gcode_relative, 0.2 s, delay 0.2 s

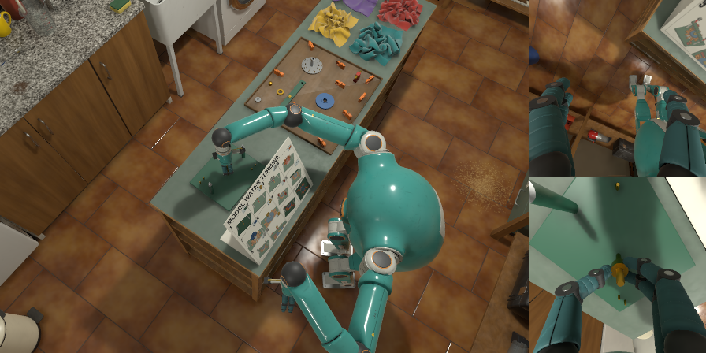R 650 -176 78, -2 2 -100, -31 95 2, 13, tips 0 -16 145, 12 15 146, -12 14 146. L 387 311 170, -1 0 -100, 0 -100 0, 126, tips 0 75 145, 12 -74 147, -12 -74 147. Base. Camera 486 526 1520, 0 -42 -91, -100 -6 2

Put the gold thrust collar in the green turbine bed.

T1 G91 G1 X0.8 Y-0.2 Z-15.1 A0.0 B0.0 C0.0 S0.0
